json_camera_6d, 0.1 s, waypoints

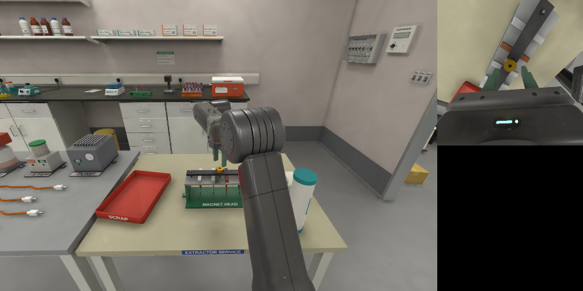R 5 66 815, 0 89 46, 60 37 -71, 47. Camera 625, 0 -89 -46
{"arm": {"position": [0.005, 0.066, 0.815], "rotation": [0.803, -0.274, 0.530, 0.596, 0.366, -0.714], "gripper": 0.047}}

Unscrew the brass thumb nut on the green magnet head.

{"arm": {"position": [0.006, 0.072, 0.821], "rotation": [0.847, -0.244, 0.472, 0.532, 0.385, -0.754], "gripper": 0.047}}
